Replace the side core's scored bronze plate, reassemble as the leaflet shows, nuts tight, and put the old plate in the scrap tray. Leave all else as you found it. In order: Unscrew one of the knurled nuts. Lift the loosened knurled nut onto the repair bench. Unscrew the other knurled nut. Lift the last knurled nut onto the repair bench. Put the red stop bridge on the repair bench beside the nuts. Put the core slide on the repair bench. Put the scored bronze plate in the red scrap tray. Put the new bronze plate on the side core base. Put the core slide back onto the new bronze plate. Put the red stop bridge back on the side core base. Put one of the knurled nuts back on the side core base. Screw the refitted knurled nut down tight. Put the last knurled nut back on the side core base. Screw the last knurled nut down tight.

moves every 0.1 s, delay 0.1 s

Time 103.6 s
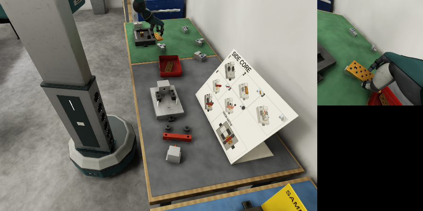C546 R493647547499600506594499533021t515523624i516572625m506545563e450509526

Rt502518496i501483496 B437501490
B433501491
B429501490
B427501489
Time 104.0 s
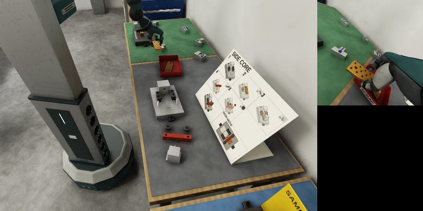C546 R492647517499600506596499530021t516523624i515572625m506545563e447509498

B426501489
B426501489
B426501489
B427501489
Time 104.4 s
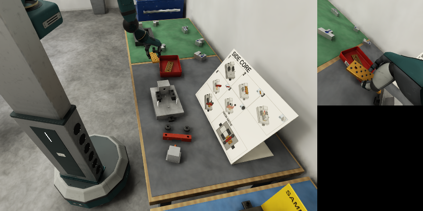C546 R489647482499600506596499526021t516523624i515572625m506545563e444509465

B429501489
B433501490
B436501490
B441500491
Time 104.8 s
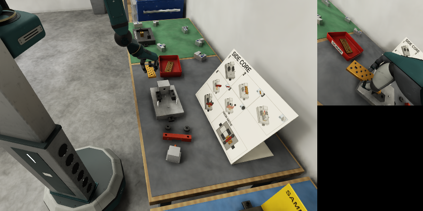C546 R485647449499600506597499523021t516523624i515572625m506545563e439509433

B446500492
B452500492
B459500492
B466500494
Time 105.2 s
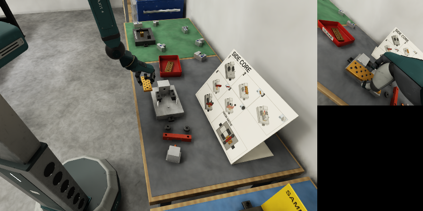C546 R481647424500600506598499521021t516523624i514572625m506545563e435509408

B473500496
B480500497
R500499501 B488500498
hold
